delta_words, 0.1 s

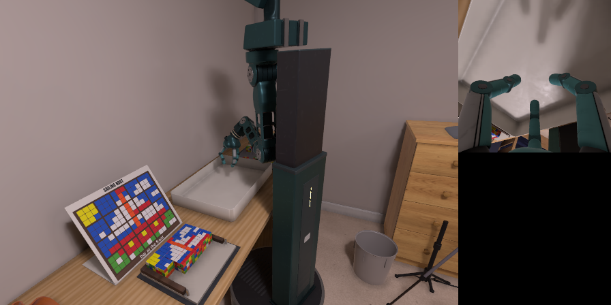R -29 544 1186, -14 98 -14, 97 11 -22, 56, tips 0 -36 152, 32 19 153, -31 18 152. Base. Camera 1443, -3 38 93, 100 7 0

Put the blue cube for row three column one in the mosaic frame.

R right 41 down 1 away 51 cw 11 open 1i500500500m500500500 B500500500
